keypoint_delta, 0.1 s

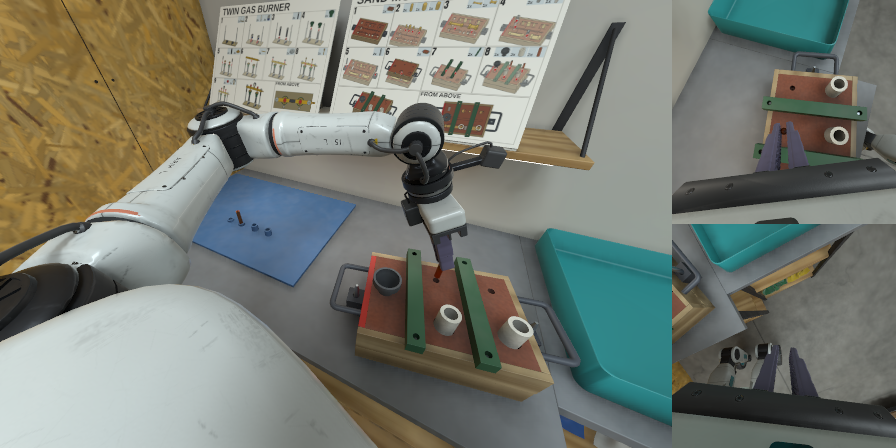R 396 280 -112, 0 100 0, 51 0 -86, 20. L 211 323 302, 41 91 0, 1 0 -100, 11. Base. Head 45 38. Camera 478, 0 61 79, 100 0 0

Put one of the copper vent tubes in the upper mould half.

R500500500 L500503500500500511500500490 B500500500
